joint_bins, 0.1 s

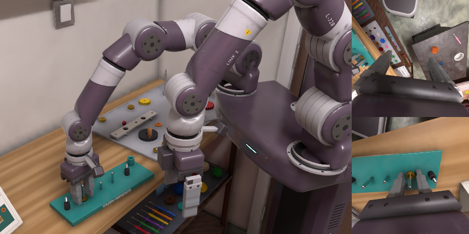R joints -8 61 15 68 0 35 65, 542 -121 33, 0 0 -100, 84 54 0, 33. L joints -4 8 23 114 0 36 4, 379 169 232, 0 0 -100, 0 100 0, 94. Torso joints 737. Base. Camera 623 717 743, -33 -81 -48, -93 36 5

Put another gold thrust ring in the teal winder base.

128 119 129 134 128 130 128 88 128 128 128 128 128 128 128 255 128 128 128 128
